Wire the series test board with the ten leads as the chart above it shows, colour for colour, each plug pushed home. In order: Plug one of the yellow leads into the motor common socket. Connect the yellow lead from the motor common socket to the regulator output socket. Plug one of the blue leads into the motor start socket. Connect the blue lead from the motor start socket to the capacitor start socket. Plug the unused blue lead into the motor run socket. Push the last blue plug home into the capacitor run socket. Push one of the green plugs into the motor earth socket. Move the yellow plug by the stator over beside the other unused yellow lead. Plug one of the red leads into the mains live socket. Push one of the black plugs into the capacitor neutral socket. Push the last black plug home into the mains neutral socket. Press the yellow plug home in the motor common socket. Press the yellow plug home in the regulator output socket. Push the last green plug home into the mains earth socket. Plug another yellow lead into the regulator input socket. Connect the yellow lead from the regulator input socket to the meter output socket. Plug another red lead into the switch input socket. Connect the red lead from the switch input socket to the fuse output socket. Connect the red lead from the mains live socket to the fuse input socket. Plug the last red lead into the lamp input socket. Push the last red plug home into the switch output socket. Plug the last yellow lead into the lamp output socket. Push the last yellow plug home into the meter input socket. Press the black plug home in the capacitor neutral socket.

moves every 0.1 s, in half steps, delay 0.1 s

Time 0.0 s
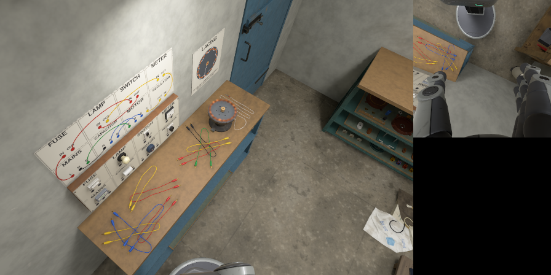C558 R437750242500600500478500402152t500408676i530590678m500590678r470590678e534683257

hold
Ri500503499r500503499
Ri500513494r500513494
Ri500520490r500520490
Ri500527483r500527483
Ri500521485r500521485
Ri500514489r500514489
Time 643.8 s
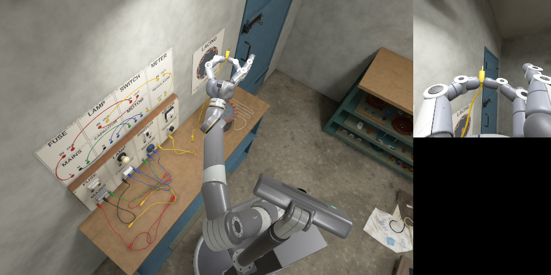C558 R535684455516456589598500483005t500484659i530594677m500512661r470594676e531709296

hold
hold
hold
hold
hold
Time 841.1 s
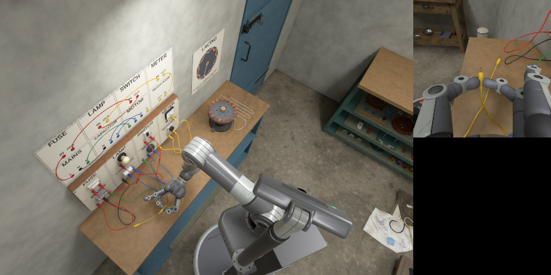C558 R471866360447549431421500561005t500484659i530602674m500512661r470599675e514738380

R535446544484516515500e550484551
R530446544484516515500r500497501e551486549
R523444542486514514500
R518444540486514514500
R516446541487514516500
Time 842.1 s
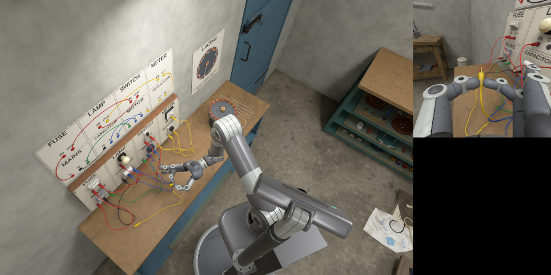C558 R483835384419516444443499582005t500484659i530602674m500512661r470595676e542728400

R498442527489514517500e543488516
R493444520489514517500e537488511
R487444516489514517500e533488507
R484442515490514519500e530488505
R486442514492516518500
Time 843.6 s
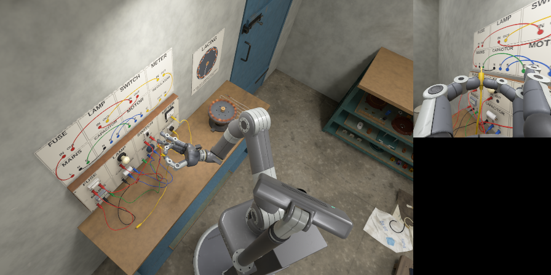C558 R473785399408467480479500598005t500484659i530602674m500512661r470595676e565714401

R485444506498508507500t500513492i500504497m500480488r500497501e506470472
R485444506498508507500t500509494i500503498m500486491r500497501
R484446504498508507500t500510494i500504497m500485491r500499500
R487446505498510507500t500509495i500506496m500486492r500501500
R487444505498510507500r500502499
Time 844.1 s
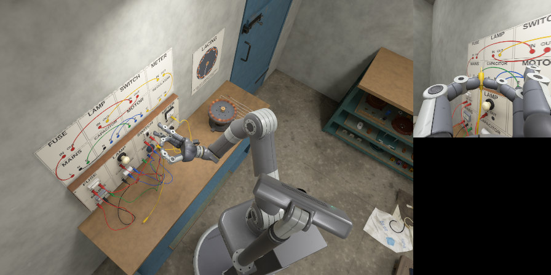C558 R469770401409461487486500599005t500484659i530601675m500512661r470592677e568706393

R487444505500508506500t500509494
R489448504500506504500
R493450503500504504500e505474464
R498450501
R499452498
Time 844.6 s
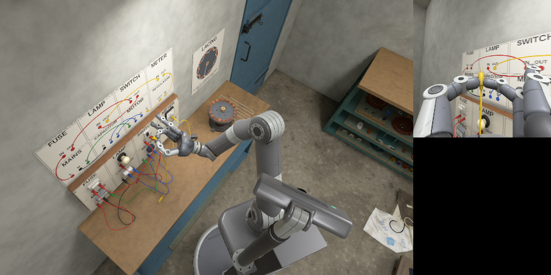C558 R466755402410457493493500600005t500484659i530601674m500512661r470593677e571699384

R500452500
R501454502
R500454500
R500452500
R500452500
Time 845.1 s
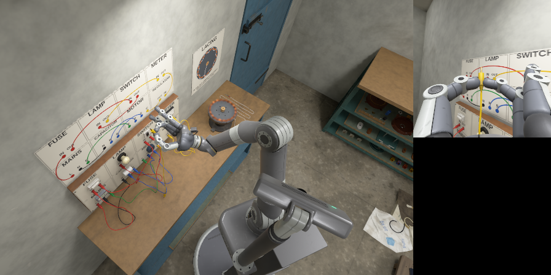C558 R466741402410456493493500600005t500484659i530601674m500512661r470594677e575692373

R500454500
R500454500
R500456500
R502460499
R502472499
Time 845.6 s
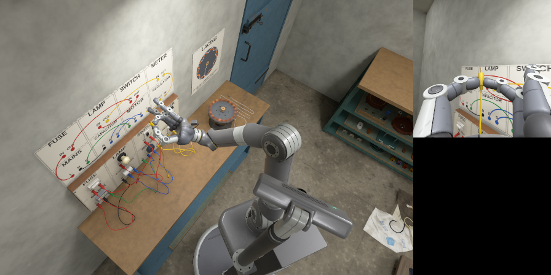C558 R466728402410456493493500600005t500484659i530601674m500512661r470594677e578687361

R500484500
hold
R501498502
hold
hold
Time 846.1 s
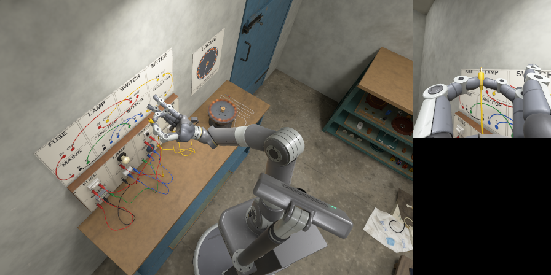C558 R466724402410456494493500600005t500484659i530601674m500512661r470594677e579685358

hold
hold
hold
hold
hold
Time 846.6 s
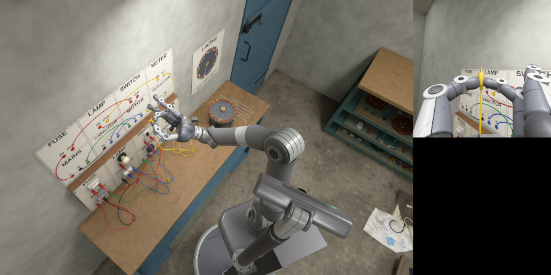C558 R466724402410456494493500600005t500484659i530601674m500512661r470594677e579685358

hold
hold
hold
hold
hold
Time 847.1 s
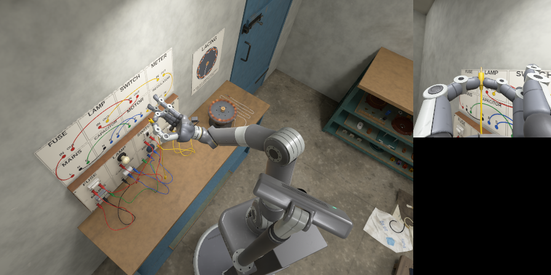C558 R466724402410456494493500600005t500484659i530601674m500512661r470594677e579685358

hold
hold
hold
hold
hold
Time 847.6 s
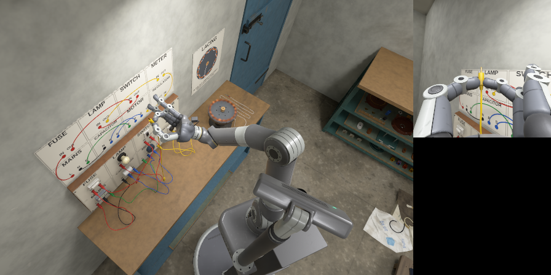C558 R466724402410456494493500600005t500484659i530601674m500512661r470594677e579685358

hold
hold
hold
hold
hold
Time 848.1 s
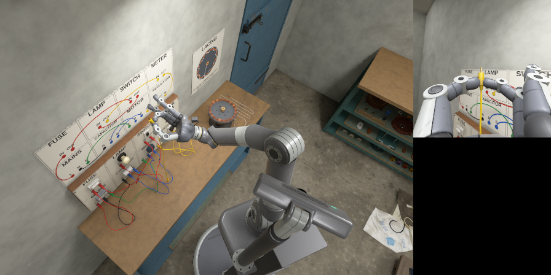C558 R466724402410456494493500600005t500484659i530601674m500512661r470594677e579685358

hold
hold
hold
hold
hold
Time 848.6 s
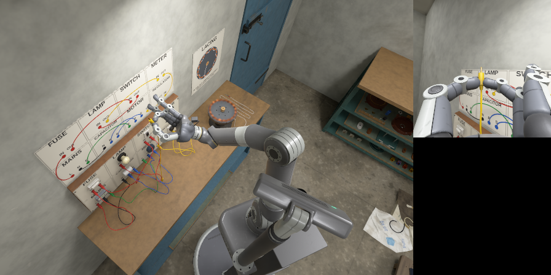C558 R466724402410456494493500600005t500484659i530601674m500512661r470594677e579685358

hold
hold
hold
hold
hold
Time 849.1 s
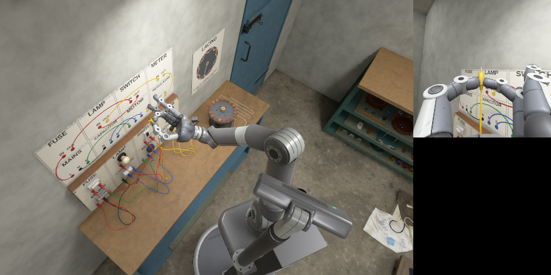C558 R466724402410456494493500600005t500484659i530601674m500512661r470594677e579685358

hold
hold
hold
hold
hold
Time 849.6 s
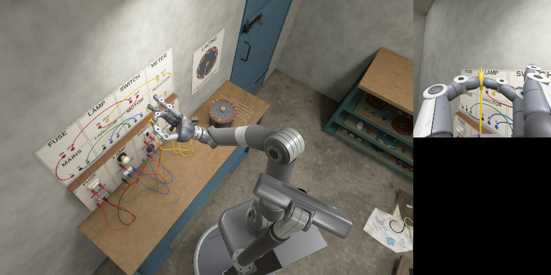C558 R466724402410456494493500600005t500484659i530601674m500512661r470594677e579685358

hold
hold
hold
R499500498
R499502496
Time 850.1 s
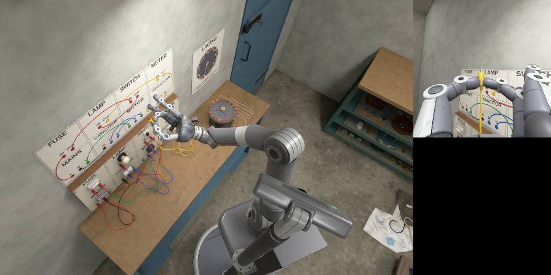C558 R466724402410456494493500600005t500484659i530601674m500512661r470594677e579685358

R498506490500498500500
R499510486500494500500
R497512482500492500500
R495512476500490500500
R493512471500488500500
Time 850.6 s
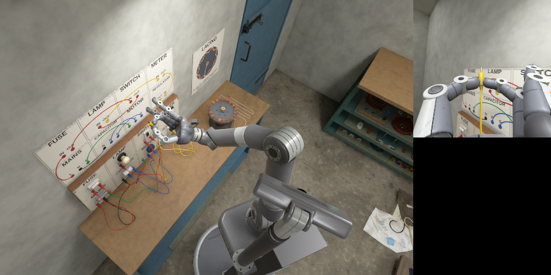C558 R465726399411456490489500599005t500484659i530601674m500512661r470594677e578686359

R491512465500486500500
R490514459500484500500
R490514452500482500500
R488512447500480500500
R486512443500480500500
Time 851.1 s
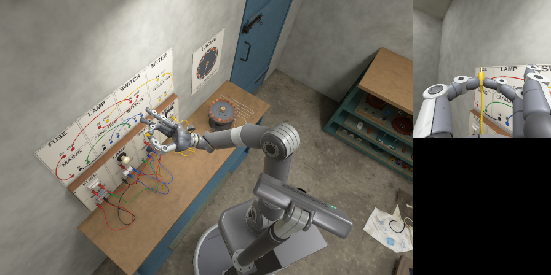C558 R463730388413456478476500597005t500484659i530601674m500512661r470594676e577687363

R486512443500478500500
R487512440500476500500e481506512
R486512443502478499500t500510494i500506496m500485491r500501500e478506511
R484512444502480499500t500509495m500486492
R488512449500480500500t500510494m500485491
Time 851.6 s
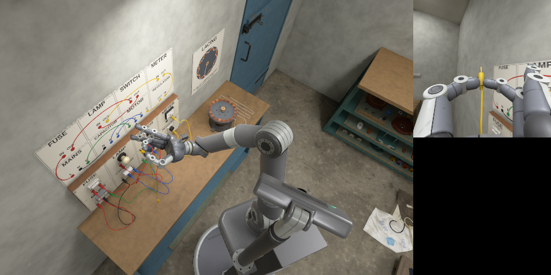C558 R459733371419456461456500590005t500484659i530601674m500512661r470594676e572689367

R491512454500482500500t500509495m500486492
R490514459500484500500
R492516464500486500500
R493522471502488499500t500509494
R495530476502490499500
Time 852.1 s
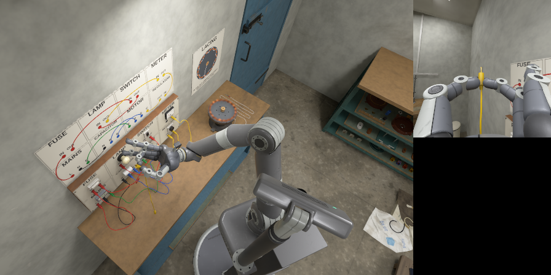C558 R457737358427455448442500582005t500484659i530602674m500512661r470595676e567693373

R501542487499494498500
R507550497499496498500
R517558511
R526562522
R534566532503504497500e492528535
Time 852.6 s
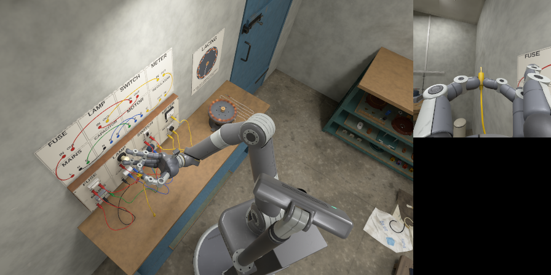C558 R458750356430456444438500578005t500484659i530602674m500512661r470595676e562699382

R539568534506508493500t500511494i500506496m500484490e497520525
R544570534507514491500t500512492m500481488e504510516
R547572537509520486500t500514491m500479486e509502507
R545572538511522483500t500515490m500477484e511496500
R542566535512522480500t500517489m500475482e509492494
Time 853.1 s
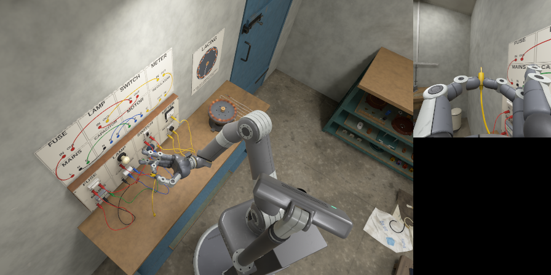C558 R469770366421464451447500585005t500484659i530603673m500512661r470595676e562704389

R531554529509520475500m500474481e508482476
R517542521508518471500
R504528511507516469500t500517488
R494516507506514465500
R491512504505514464500
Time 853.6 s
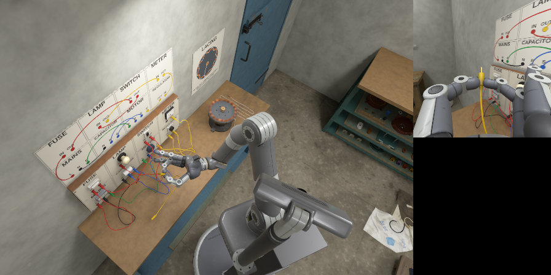C558 R475784373407488465464503593005t500484659i530603673m500512661r470595676e564698381

R491512504507514463500
R491512504508512465500
R491512504507512463500
R489512504507514463500
R488510503505514464500
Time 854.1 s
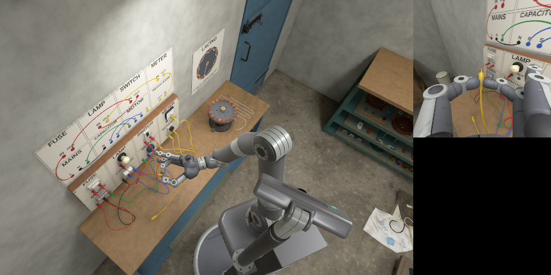C558 R473789375405522476478508597005t500484659i530603673m500512661r470595676e571687358

R488512503505514464500
R489512504508514465500
R489514504506514465500
R485516506503516469500
R482524509499524477500
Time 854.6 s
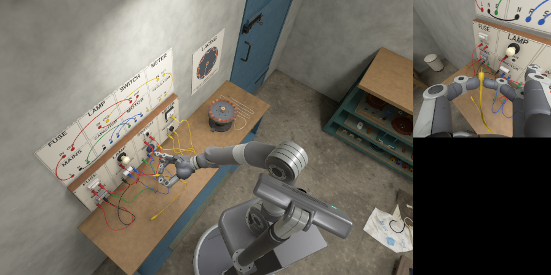C558 R470793376415552490493508599005t500484659i530603673m500512661r470595676e578682342

R480528510497528486500
R482532509494530491500
R482534509494532496500
R482534509493530498500
R484534508492528501500e464508512
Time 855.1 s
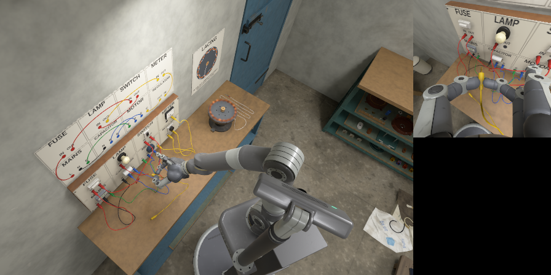C558 R464801379423563508520512597005t500484659i530603673m500512661r470595676e574683342

R484534508493526503500e455510507
R482536509492528507500e445512509
R479538512491530514500e437518514
R479542517489530517500
R478544520490530519500
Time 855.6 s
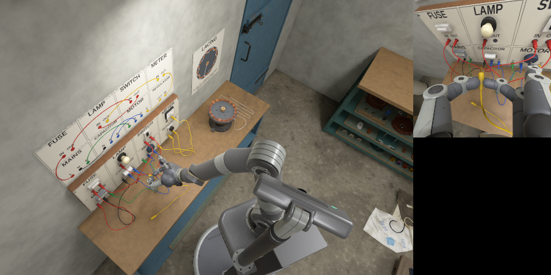C558 R459811382423560523543522587005t500484659i530603673m500511661r470595676e561686346

R469540525492526518500
R457534532494520517500
R445528541496512517500
R439524547497506514500
R441518547500504511500
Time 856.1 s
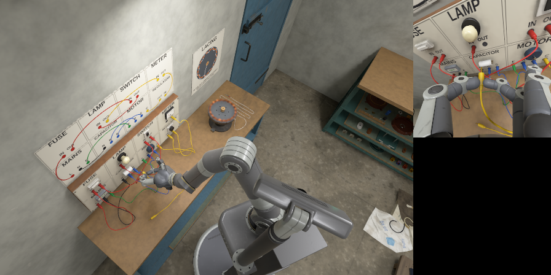C558 R448821390421550534555537574005t500484659i530603673m500512661r470595676e541696354

R446514543500502506500
R454510535
R462508530501500502500e477522511
R474504521
R485502512t500517489m500475483r500499500
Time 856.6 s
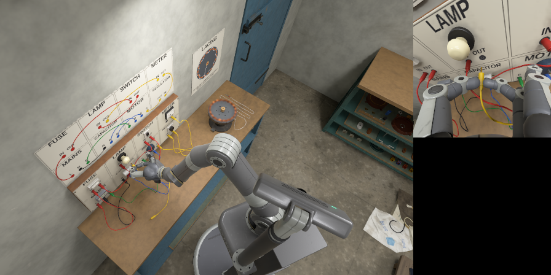C558 R433825400419546535555541573005t500484659i530603673m500512661r470595676e532705361

R494500507t500513492i500503498m500480488r500497501
Rt500510494i500502499m500485492r500496501
Ri500503498m500486492r500499500
Ri500504497r500501500
hold
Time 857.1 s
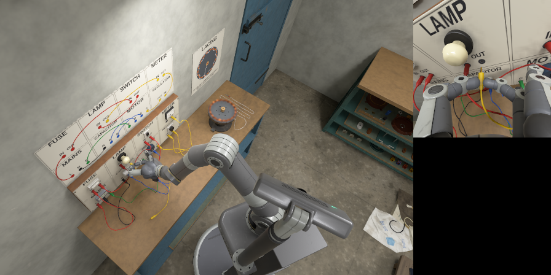C558 R431826402419546535555540573005t500484659i530604673m500512661r470591677e531706362

hold
R498500501i500505497r500501499
hold
R496500501498502501500
R493500505
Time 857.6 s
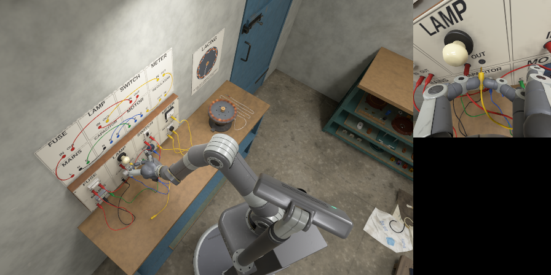C558 R431826402419546536555541573005t500484659i530605672m500512661r470594676e531706362

R490500506499502498500
R490500508499502498500
R491500506499502498500
R493502505
R491500506
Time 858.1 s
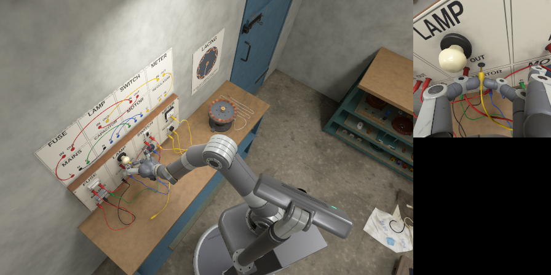C558 R429826404420547537557541571005t500484659i530607671m500512662r470594676e530707361

R492500507
R494500507
hold
R498500501501500502500
R500500500504502505500
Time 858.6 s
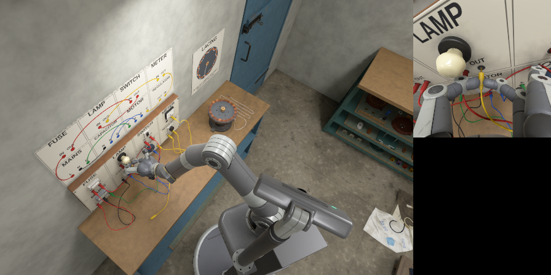C558 R427826405420547537557541571005t500484659i530607671m500512662r470594676e529708362

R500498500506504509500
R500498500509504512500
R500496500512506515500
R501496502514508518500
R501496502517508521500i500501499m500485491
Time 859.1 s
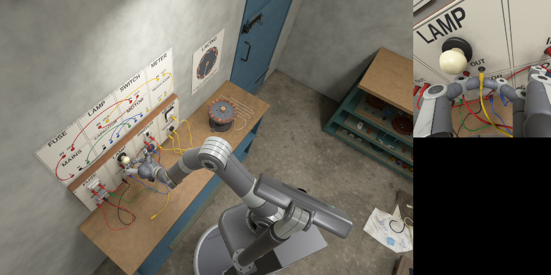C558 R427825405418536544556541572005t500484659i530607671m500512662r470594676e525710361

R501496502518510523500m500484490r500501500e460540496
R501496502518510523500t500512492m500481488
R500496500518510523500t500514491m500479486
R501496502517508521500m500478486
Rt500513492m500480487r500499501
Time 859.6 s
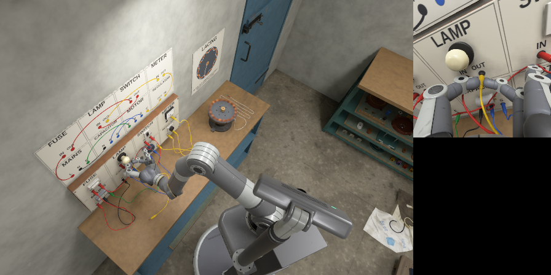C558 R428824405417511555554541573005t500484659i530603674m500512661r470595676e516721362

R498496501504502505500t500512492i500505497m500481488
Rt500514491m500479486
Rt500515490m500476484
Rt500517489m500474482
Rt500518488m500473481
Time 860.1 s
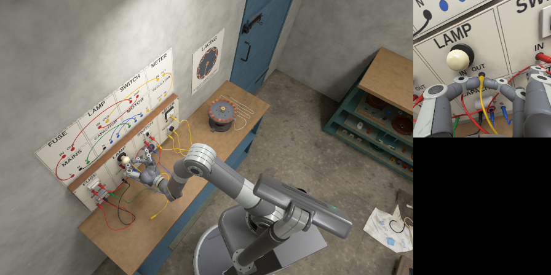C558 R428823406418507556554541574005t500484659i530606672m500512661r470594677e513724362

R495498504499500498500
R490498508497498497500
R487498510496498495500
R484498513496496495500
R484498513496496495500
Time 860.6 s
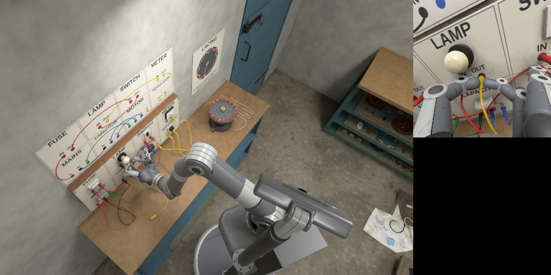C558 R426823407417510555554541574005t500484659i530607671m500512661r470594677e514723362

R478498515496496495500
R478498515498498494500
hold
hold
R486500508501498502500
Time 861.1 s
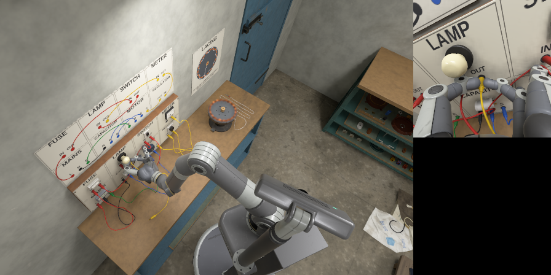C558 R425823408417515554555540573005t500484659i530609670m500512661r470594677e516721362

hold
Rt500517489m500473482r500501499
R493500505t500512492i500504497m500480487r500508496
R498500501t500504497i500505496m500493495r500520488
R499500498t500497499i500513490m500504499r500522486
